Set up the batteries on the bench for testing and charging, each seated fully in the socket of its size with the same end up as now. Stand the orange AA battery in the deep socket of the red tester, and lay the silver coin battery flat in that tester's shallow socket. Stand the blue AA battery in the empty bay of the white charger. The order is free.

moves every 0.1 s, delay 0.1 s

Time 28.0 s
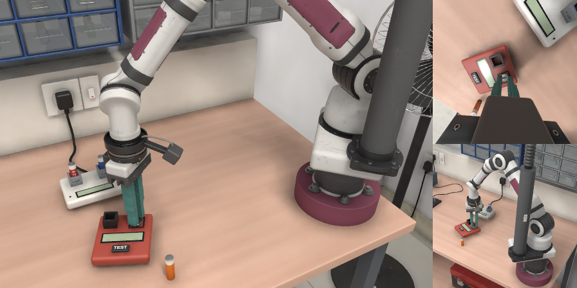C533 R464633388500600500534500594012

R500509500
R500509500
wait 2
R501500498500499500500
R503490495500498500520
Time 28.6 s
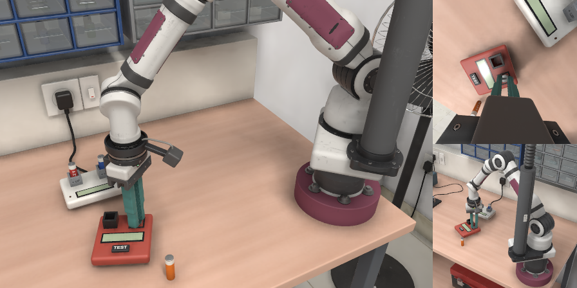C533 R464634388500600500534500594012

R510481485500495501500
R518478474500491500500
R524482466500488500500
R527486461500487500500
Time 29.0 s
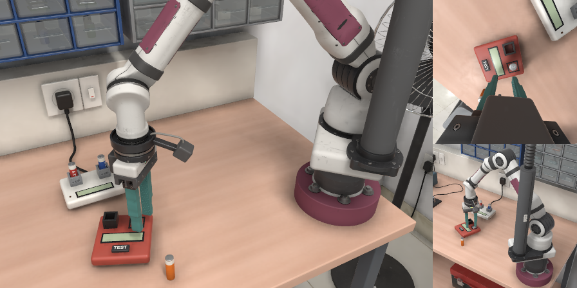C533 R470626380500600500525500597032

R528489461500487499500
R526493464499487499500
R518502475499491499500
R509511487499495499500
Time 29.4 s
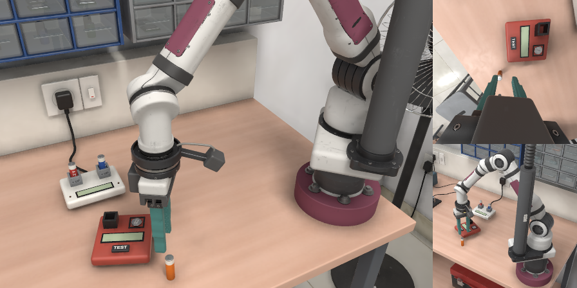C533 R481623364499600500507500600032

R504510495
R501504498
hold
hold
